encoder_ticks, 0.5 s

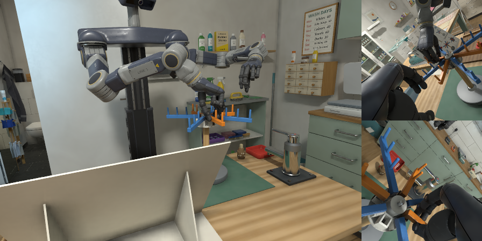R joints -9 68 -49 51 70 -71 -50, 557 158 244, 14 4 -99, -3 100 4, 7, tips 15 35 125, 24 57 125, 7 57 125, -10 43 56, -22 41 51. L joints 94 84 -86 88 135 -65 -67, 443 376 322, 22 -27 -94, -60 72 -35, 40, tips 15 -19 125, 24 -74 125, 6 -74 125, -10 -40 66, -21 -39 59. Torso joints 710. Base. Camera 1178 -178 402, -92 32 -23, 34 94 -5
1949,2826,1486,2624,2844,1244,1482,7,15,35,125,24,57,125,7,57,125,-10,43,56,-22,41,51,3117,3003,1075,3048,3580,1306,1288,40,15,-19,125,24,-74,125,6,-74,125,-10,-40,66,-21,-39,59,710,0,0,2048

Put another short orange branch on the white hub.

1950,2825,1486,2624,2842,1245,1483,12,16,32,125,24,60,125,7,60,125,-10,43,55,-21,41,51,3117,3003,1075,3047,3580,1306,1288,39,15,-19,125,24,-74,125,6,-74,126,-10,-40,66,-21,-39,59,710,0,0,2048
